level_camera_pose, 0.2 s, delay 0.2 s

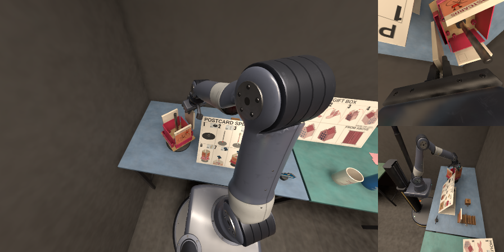R 8 521 498, -18 92 35, -88 0 -48, 10. Base. Head 10 53. Camera 772, 0 80 60, 100 0 0
R502630374482592535412500452010 B500500500 E500500

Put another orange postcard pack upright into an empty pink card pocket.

R499631373478592532417500444007
